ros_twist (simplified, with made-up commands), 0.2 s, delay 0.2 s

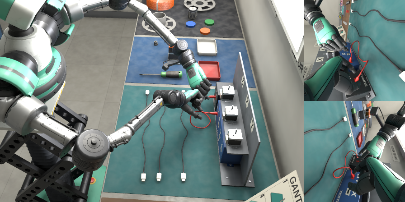R 615 38 942, 69 -9 -72, 10 99 -2, 15, tips 15 26 125, 15 68 125, 7 44 72, -10 41 63, -22 38 58. L 650 167 927, 67 0 -74, -1 100 0, 14, tips 15 -26 124, 15 -68 125, 7 -43 72, -10 -41 64, -22 -40 58. Base. Camera 499 -865 1840, -6 73 -68, 100 7 0

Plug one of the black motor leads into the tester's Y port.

right_twist: {linear: {x: -0.048, y: -0.103, z: 0.013}, angular: {x: -0.06, y: -0.09, z: -0.73}}
right_gripper: {position: 0.015}
right_thumb: {thumb_x: 0.000, thumb_y: 0.000, thumb_z: 0.000}
right_index: {index_x: 0.000, index_y: 0.000, index_z: 0.000}
right_middle: {middle_x: 0.000, middle_y: 0.000, middle_z: 0.005}
right_ring: {ring_x: 0.000, ring_y: 0.000, ring_z: 0.000}
right_little: {little_x: 0.000, little_y: 0.000, little_z: 0.000}
left_twist: {linear: {x: -0.056, y: 0.007, z: 0.022}, angular: {x: 0.06, y: -0.07, z: 0.69}}
left_gripper: {position: 0.014}
left_thumb: {thumb_x: 0.000, thumb_y: 0.000, thumb_z: 0.000}
left_index: {index_x: 0.000, index_y: 0.000, index_z: 0.000}
left_middle: {middle_x: 0.000, middle_y: 0.000, middle_z: 0.000}
left_ring: {ring_x: 0.000, ring_y: 0.000, ring_z: 0.000}
left_little: {little_x: 0.005, little_y: 0.005, little_z: 0.003}
cmd_vel: {linear: {x: 0.000, y: 0.000}, angular: {z: 0.00}}
